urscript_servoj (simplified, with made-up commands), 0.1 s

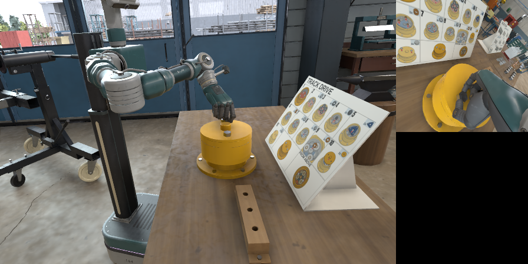R joints 84 46 -82 114 51 -104 101, 540 -171 134, 0 0 -100, 76 -65 0, 8, tips 20 31 107, 18 64 108, 6 44 64, -10 41 57, -21 40 52. Torso joints 628. Base. Camera 687 -963 453, -27 87 -40, 96 27 -6
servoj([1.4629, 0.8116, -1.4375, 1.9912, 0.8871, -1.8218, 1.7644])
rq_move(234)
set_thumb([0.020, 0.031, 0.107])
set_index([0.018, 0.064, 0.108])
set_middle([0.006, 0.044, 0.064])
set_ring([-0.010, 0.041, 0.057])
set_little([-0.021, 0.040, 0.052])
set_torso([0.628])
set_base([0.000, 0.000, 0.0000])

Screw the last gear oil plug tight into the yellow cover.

servoj([1.4585, 0.7919, -1.4347, 1.9728, 0.8932, -1.8613, 1.8115])
rq_move(236)
set_thumb([0.021, 0.030, 0.107])
set_index([0.018, 0.065, 0.108])
set_middle([0.006, 0.044, 0.065])
set_ring([-0.010, 0.040, 0.058])
set_little([-0.021, 0.040, 0.053])
set_base([0.000, 0.000, 0.0004])
